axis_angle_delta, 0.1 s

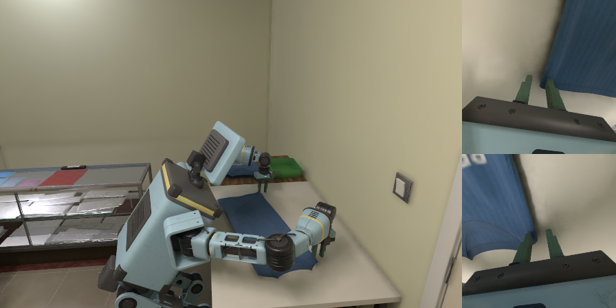R 616 -307 29, -7 0 -100, 100 0 -7, 29. L 620 319 31, -7 -1 -100, -100 1 7, 28. Base. Camera -32 -1194 875, 27 90 -34, 96 -29 -1

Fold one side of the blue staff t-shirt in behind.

right position: 0.5 0.1 1.1; rotation: -0.02 -1.00 0.01 2.0; gripper: 3.4
left position: 0.5 0.0 1.1; rotation: 0.11 -0.99 -0.01 2.2; gripper: 3.5
